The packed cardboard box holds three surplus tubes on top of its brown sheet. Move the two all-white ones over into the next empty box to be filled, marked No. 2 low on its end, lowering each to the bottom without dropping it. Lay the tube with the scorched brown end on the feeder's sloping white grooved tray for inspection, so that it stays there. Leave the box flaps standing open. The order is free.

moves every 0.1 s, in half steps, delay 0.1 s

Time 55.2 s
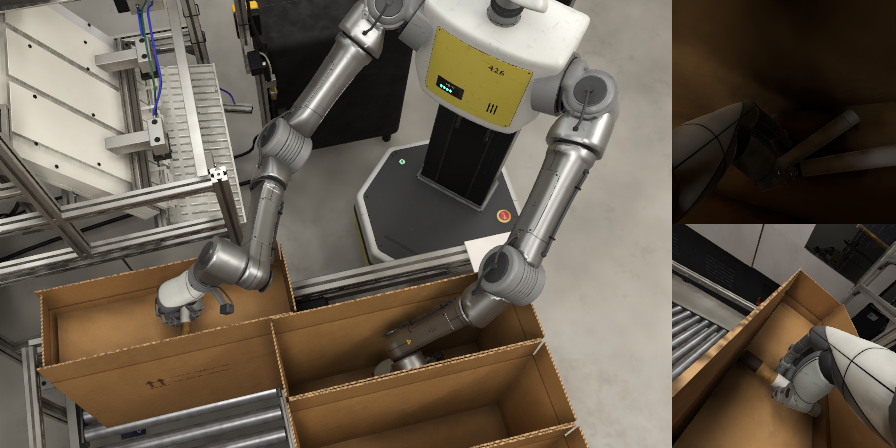C566 R428864353499599490402497481016t515532634i524565635m506564635r489562632e482837445 L551948330526590465566457439030t515473634i525428635m507426635r489425631e598825364

R503470500t500514496r500497499 L483468496496504499500
R502452501t500514496 L474450494496508499500i500501500
R501436506t500514496 L468432498497508500500i500503500e479454494
R501422508t500514496 L464414499498510499500e481440492
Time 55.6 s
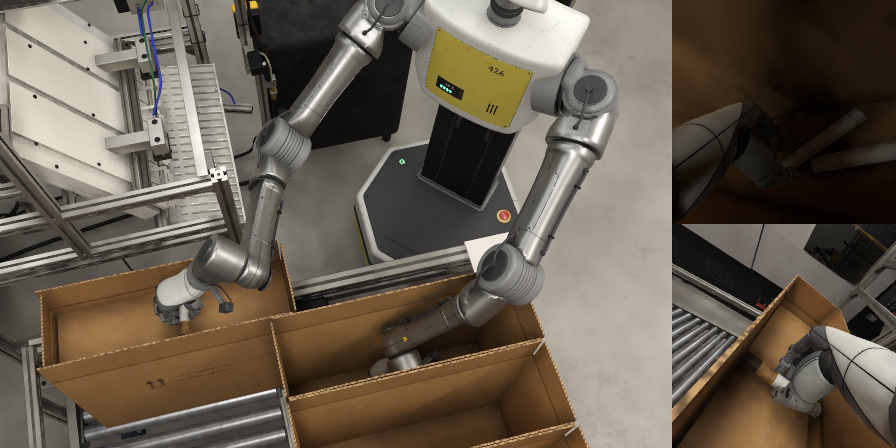C566 R428857353499599490402497481016t515532634i524565635m506564635r489562632e481834444 L547941328525589462564456437032t515473634i525424636m507426635r489425631e595817363

R501410511t500514496 L463402501498510499500e484430492
R501398511t500514496m500498499 L468396502500508500500e489426491
R511396512496496502500t500514496 L475396503500506500500e495422493
R534400512491486505500t500514496 L476394504500506500500e497426495
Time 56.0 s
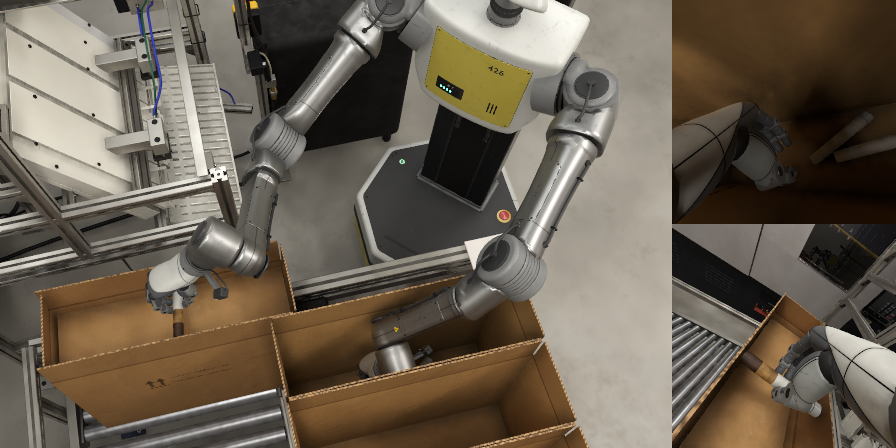C566 R428838355499599489402496481016t515532634i524565635m506565635r489562632e477826442 L539921328522589460559455433031t515473634i525426636m507426635r489425631e593798360

R551412516487476507500t500514496 L479392504498506499500e498428496
R562426522485470509500t500514496 L481392505498504499500e500430500
R563444530484468507500t500514496 L482394503497504500500e499430504
R565462534482466506500t500514497m500498500 L483394502496504499500
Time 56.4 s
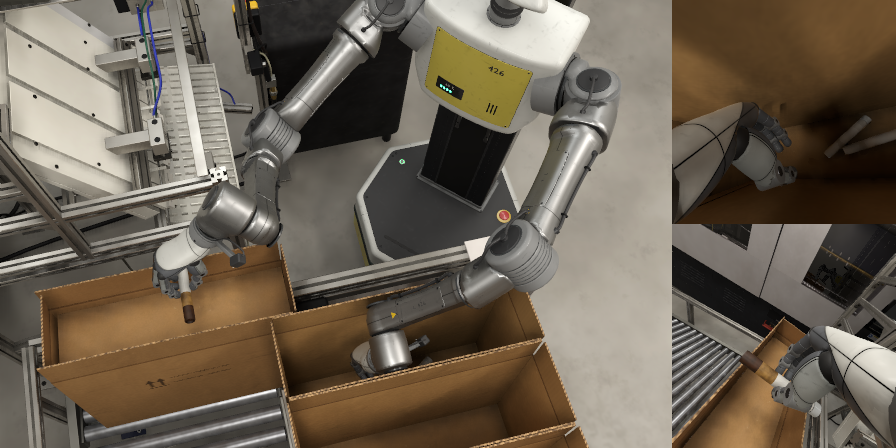C566 R438821358495598479407488465017t516532634i524565635m506565635r489562632e475831448 L535899329521588457557454432031t515473634i525426636m507426635r489425631e593780360

R563478540483466505500t500514497 L486392501496504499500
R559488545485466506500t500514496 L486392504494506501500e508434509
R556498548486466504500t500514496 L486392504494506501500e506434515
R555506553486466501500t499514496 L486394504493504499500e505440517
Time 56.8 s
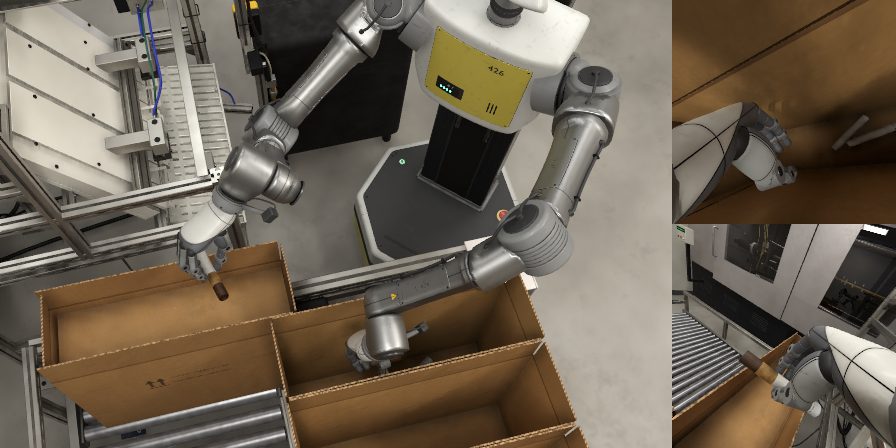C566 R450816366497594466419478446016t516532634i524565635m506565636r489562632e474842457 L531876329518586453554451431031t515473634i525426636m507426635r489425631e595763363

R553514556486464501500t499513496m500497499 L485394506493504499500e505444517
R552520560486464501500t499513496 L481394508494506501500e503448518
R551526564489464501500t499514496 L477396510496506499500e499458520
R550532566490464500500t499514496m500498499 L473398511496506499500e496464520
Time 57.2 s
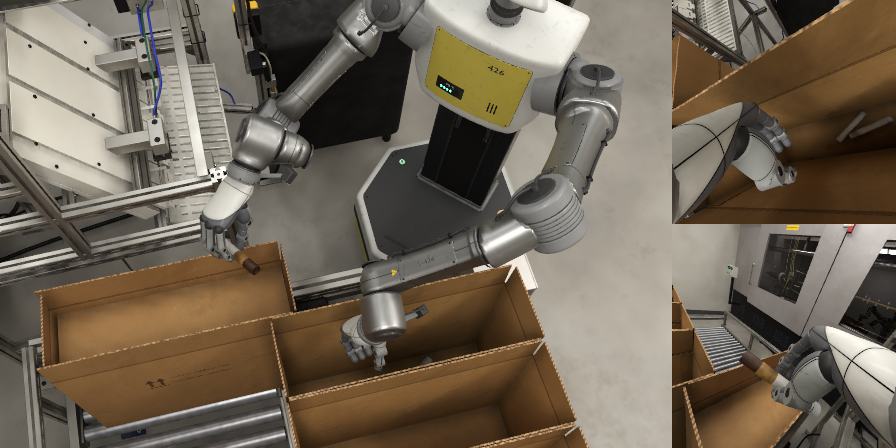C566 R461819377505590457435470430016t515532634i524565635m506565636r489562632e475854472 L527854330516584448551448432031t515473634i525426636m507426635r489425631e597750367

R548536567490464500500t499514496 L473404514497506497500e492470519
R547542572492462501500t499514496 L475412515498506499500e491474518
R545550575494462501500t499514496 L477422515497506500500e491478518
R542560575494462501500t499514496 L481432513496506499500
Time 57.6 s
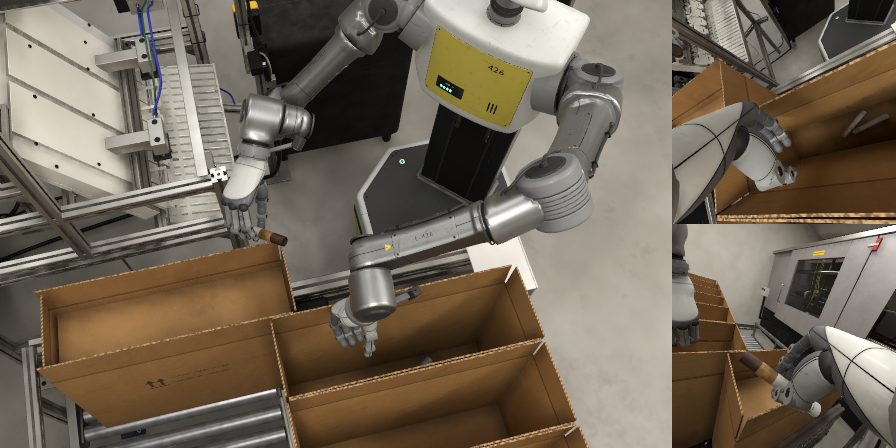C566 R471827392515587453456464418017t515532634i524565635m506565635r489562632e478865490 L521835333514583446548446430031t515473634i525426636m507426635r489425631e596742372

R538566574494464501500t499514496 L487442510
R533572573496466502500t499514496i500493498 L495452506
R527576571499468502500t499514496r500496498 L500466503
R522580572499470504500t499514496
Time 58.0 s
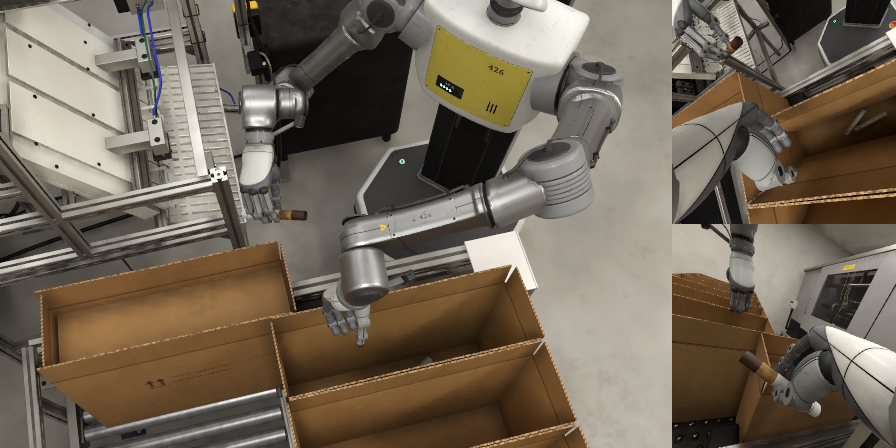C566 R479841407525586456478460411017t515532634i525565636m506565636r489562632e485873514 L518823334513582444546445430031t515473634i525426636m507426635r489425631e597739374

R514580575499474507500t499514496 L503496500
R505576576501478508500t499514496r500497499
R495572579503482513500t499514496e531496595
R484570580502484517500t499514496e532492590
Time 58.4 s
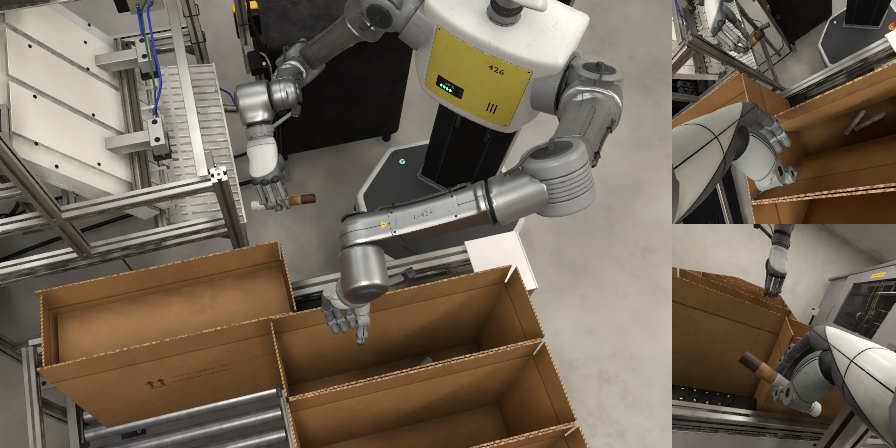C566 R481858423527588460497459409017t515532634i525565636m506565635r488562631e492874536 L518822334514582444546445430031t515473634i525426636m507426635r489425631e597739374

R474568577500486518500t499514496e528486582
R460564571501490521500t499514496e522482572
R444560560501492524500t499514496e513482554
R429556546501494524500t499514496
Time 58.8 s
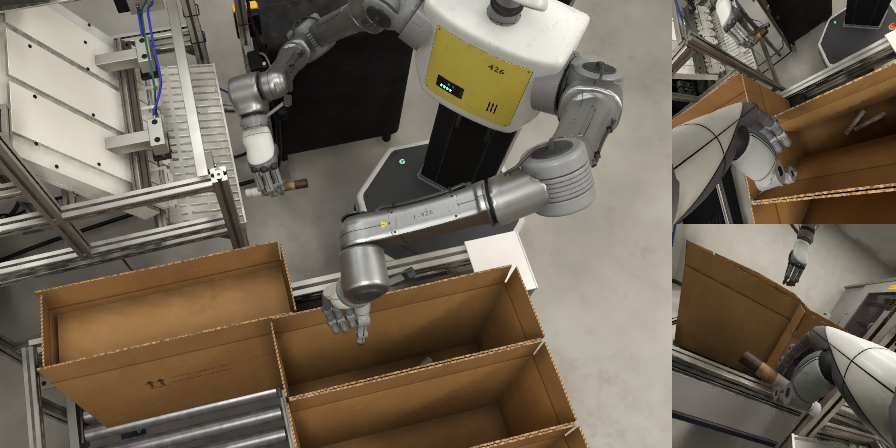C566 R473872438517591462511460409017t515532634i525565636m506565635r488562631e498871552 L518822334514582444546445430031t515473634i525426636m507426635r489425631e597739374

R421550531501496524500t499514496
R415544519501496524500t499514496
R418538508501498524500t499514496
R425530501501498521500t499514496
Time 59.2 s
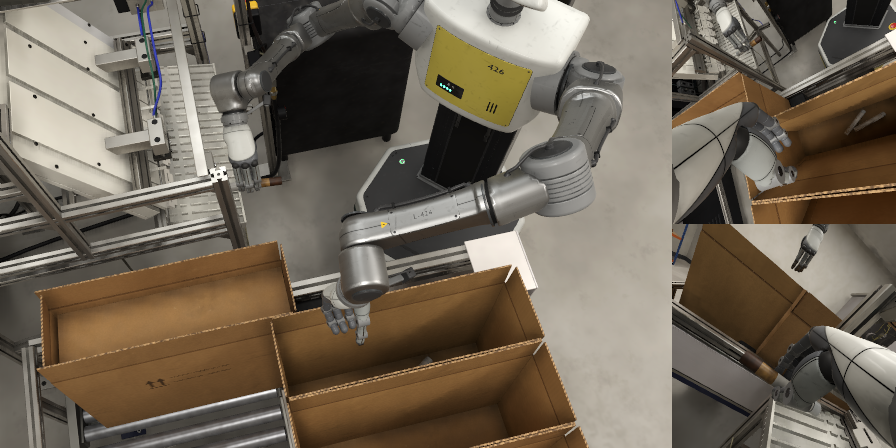C566 R455883444503593462521463410017t515532634i525565636m506565635r488562631e494868554 L518822334514582444546445430031t515473634i525426636m507426635r489425631e597739374

R436524497500498518500t499514496e477498474
R444518496500498516500t499514496
R457514496500500513500t499514496
R467510496501500508500t499514496 L503498503
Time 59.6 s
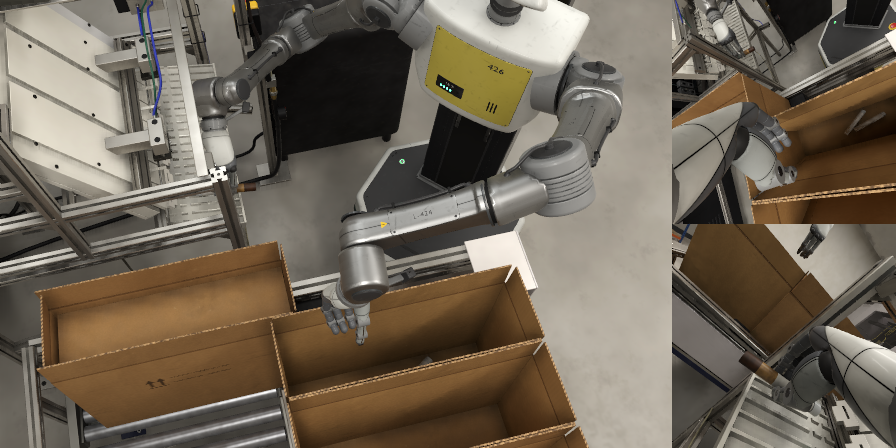C566 R441888444492592462526465410017t515532634i525565636m506565635r488562631e490867550 L518822334514582444546445430031t515473634i525426636m507426635r489425631e597739374

R477506497501500506500t499514496
Rt499514496
Rt498514496
Rt498514496 L504498501
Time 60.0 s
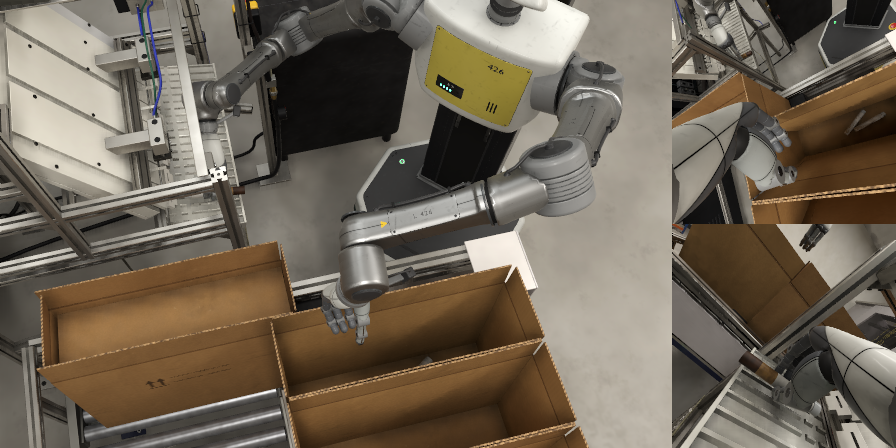C566 R436890443489592462528466410017t515532634i525565636m506565635r488562631e489866548 L518822334514582444546445430031t515473634i525426636m507426635r489425631e597739374

Rt498514496
R496502499500500503500t498514496
R478512495499498504500t498514496
R471518494t499508498i499496499m500499500r500498499
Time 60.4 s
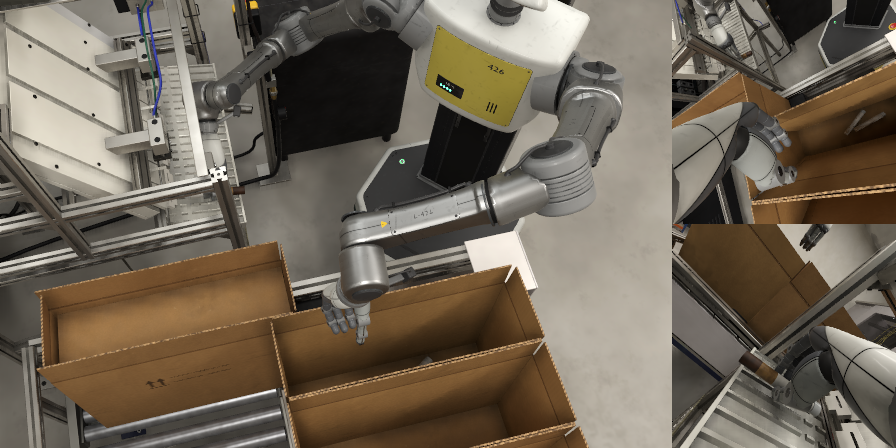C566 R435891443488592462528467410017t515532634i525565636m506565635r488562631e488866547 L518822334514582444546445430031t515473634i525426636m507426635r489425631e597739374

R478516495500498503500t500501500i500499500m500499500r500499500
R491510498t500499500i500501500m500501500r500501500
hold
R500504500t500498500i500500499m500501499r500501500
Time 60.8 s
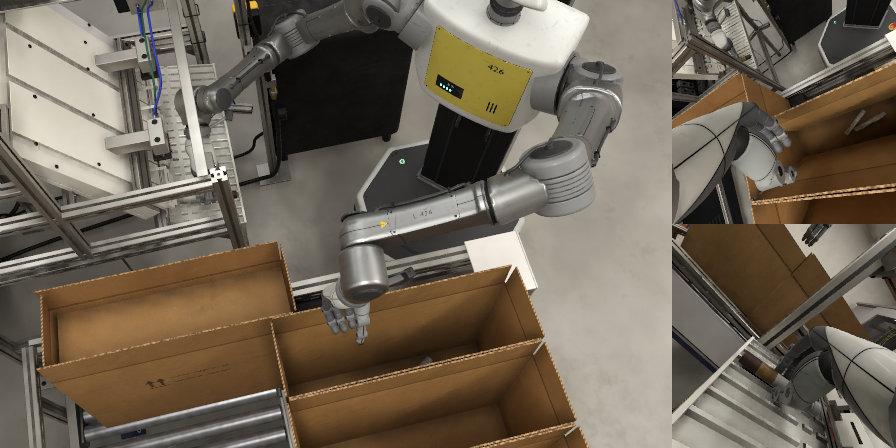C566 R431893442487592462530467410018t516532634i525567636m506566636r488564632e486866546 L518822334514582444546445430031t515473634i525426636m507426635r489425631e597739374

Rt500497500i500500499m500501499
Rt499493501i500504500m500504500r500504499
Rt498490501i500508500m500509500r500506499
Rt498489501i500508500m500506500r500511499
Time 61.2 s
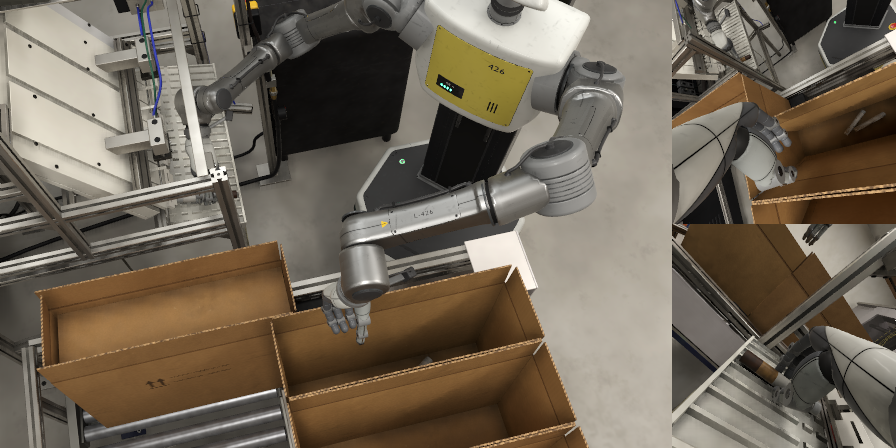C566 R431894442487592462530467410021t516532633i525570636m506570635r488567631e486866546 L518822334514582444546445430031t515473634i525426636m507426635r489425631e596739374

Rt498488501i500503500r500507500
R502498501t498488501
R506492502t498488502i500498500
R516484505t498489502
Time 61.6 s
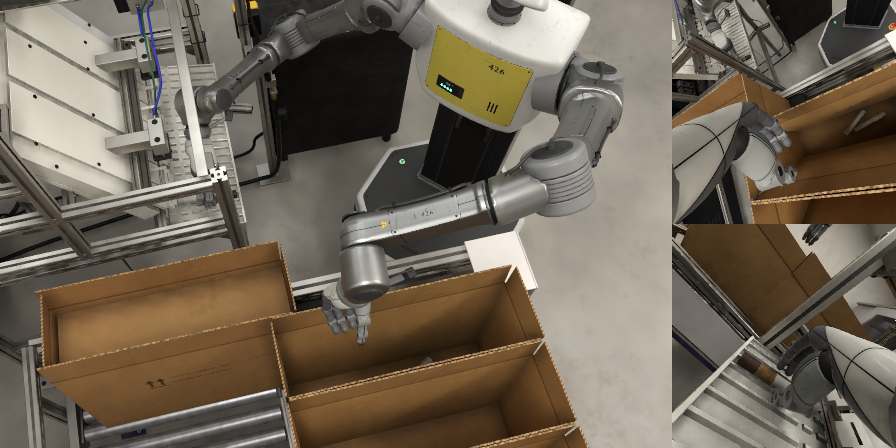C566 R431893442487592462530467410032t515526633i525575636m506575635r488575631e486866546 L518822334514582444546445430031t515473634i525426636m507426635r489425631e596739374

R531476507
R550474512r500499500
R570474515t501505499
R579478517t501508499
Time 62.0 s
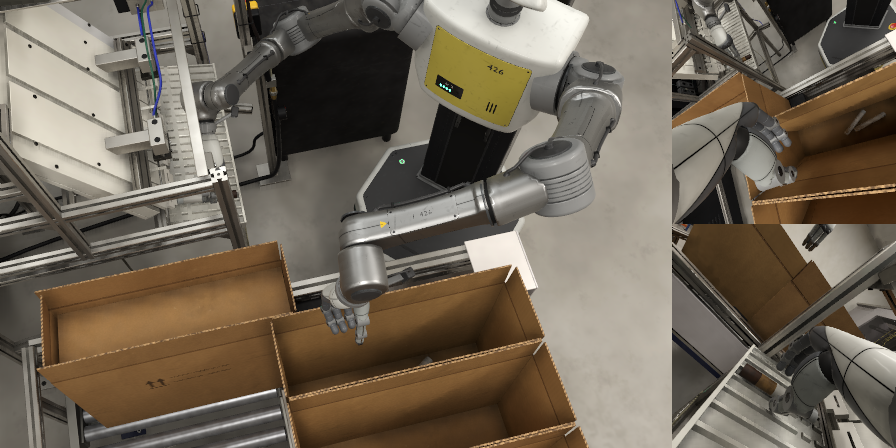C566 R438889444487592462530467410040t513518635i525574636m506575635r488575631e491866551 L518822334514582444546445430031t515473634i525426636m507426635r489425631e597739374

R579484517t501508499e543514527
R563490515t501505500
R544492510
R525494505
